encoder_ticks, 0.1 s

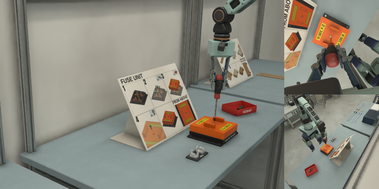R joints 20 17 12 112 -3 52 43, 449 -66 229, -2 2 -100, -76 -65 0, 28. Torso joints 443. Base. Camera -148 1289 610, 56 -78 -29, -81 -59 2
2272,2241,2182,3327,2014,2641,2539,28,443,0,0,2048

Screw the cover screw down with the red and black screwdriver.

2309,2247,2230,3323,1982,2649,2240,19,443,0,0,2048
